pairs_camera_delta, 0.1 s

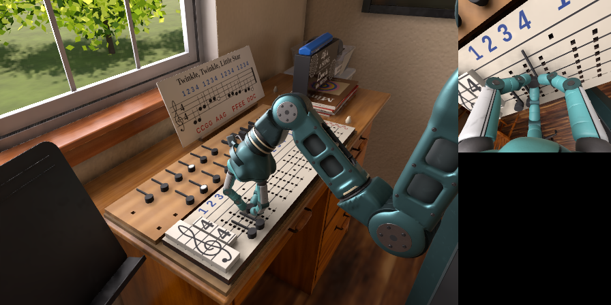R 48 118 720, 1 85 53, 100 2 -5, 15, tips 0 -16 151, 13 8 150, -13 8 151. Base. Camera 528, -3 -85 -53

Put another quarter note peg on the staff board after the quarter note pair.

position x=+0 y=+2 z=+1 grip=-14 thumb thumb_x=+0 thumb_y=+0 thumb_z=+0 index index_x=+0 index_y=+0 index_z=+0 middle middle_x=+0 middle_y=+0 middle_z=+0 | base forward=+0 left=+0 turn_left=+0.0
